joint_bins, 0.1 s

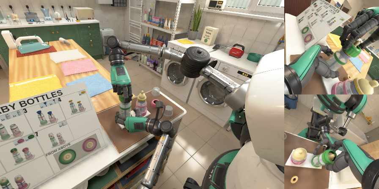R joints 113 17 -103 49 140 -109 -112, 531 -99 1047, 1 0 -100, -86 51 -1, 50, tips 15 13 124, 24 78 125, 6 78 125, -10 42 56, -22 41 51. L joints 41 3 -68 105 -41 -95 146, 514 -92 956, 83 -45 -34, -48 -88 0, 70, tips 15 -4 125, 24 -89 126, 6 -90 126, -10 -40 66, -21 -39 60. Torso joints 230. Base. Camera 198 234 1420, 46 -64 -61, -78 -62 6

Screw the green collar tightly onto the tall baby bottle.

127 129 126 129 128 130 127 94 128 128 128 128 128 128 128 128 128 128 128 128 128 128 128 129 126 129 123 129 130 129 187 128 128 128 128 128 128 128 128 128 128 128 128 128 128 128 128 128 128 128
